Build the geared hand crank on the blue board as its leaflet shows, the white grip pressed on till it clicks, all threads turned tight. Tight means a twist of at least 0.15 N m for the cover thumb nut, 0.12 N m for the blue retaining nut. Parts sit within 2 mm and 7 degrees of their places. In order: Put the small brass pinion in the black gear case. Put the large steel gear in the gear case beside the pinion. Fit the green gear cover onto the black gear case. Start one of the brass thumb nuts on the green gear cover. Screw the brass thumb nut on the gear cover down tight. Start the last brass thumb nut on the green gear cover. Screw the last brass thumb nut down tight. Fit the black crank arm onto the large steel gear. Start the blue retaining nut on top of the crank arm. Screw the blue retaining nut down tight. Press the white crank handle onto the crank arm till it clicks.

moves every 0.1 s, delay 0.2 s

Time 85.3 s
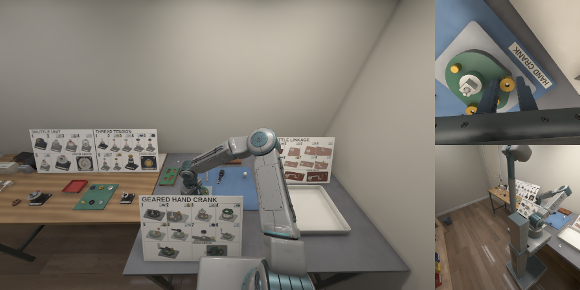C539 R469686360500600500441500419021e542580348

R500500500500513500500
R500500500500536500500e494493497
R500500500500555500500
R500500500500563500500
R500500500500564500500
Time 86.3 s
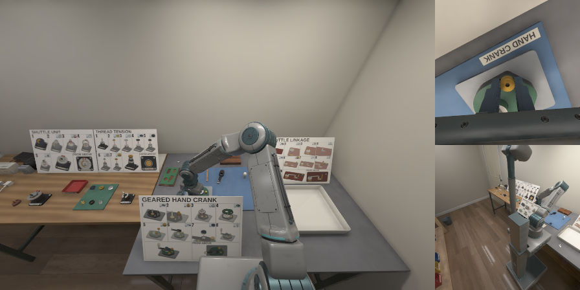C539 R469686360500600500416500554021e532569341

R499499500500564501500
R499499500501564500500
R499499500501564500500
R499498501501563501500
R499498501501563501500e483490487
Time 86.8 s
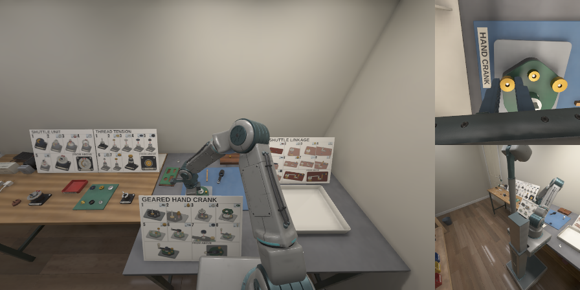C539 R469686360500600500498500600021e525564337

R499498501501563501500
R499498501501564501500
R499498501501564501500
R499498501500564500500
R499498501500563500500
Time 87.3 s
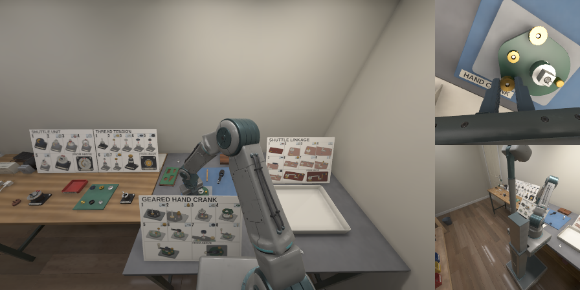C539 R469686359500600500588500548021e516559330

R500498501501563501500
R500497501501564501500
R500497501501564500500
R500497501500563500500
R500497501501563501500e483498487
